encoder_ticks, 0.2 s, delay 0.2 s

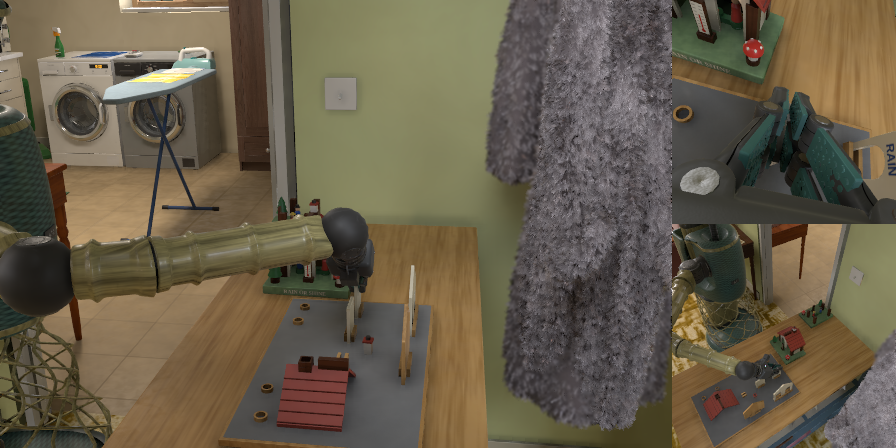R joints 96 49 84 77 136 63 -65, 903 -230 888, 11 73 -67, 99 -14 0, 5. Torso joints 474. Camera 901 -1570 1469, -3 94 -33, 100 2 -2
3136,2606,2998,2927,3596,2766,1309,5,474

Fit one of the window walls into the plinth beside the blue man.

3156,2605,3002,2925,3598,2783,1324,0,474
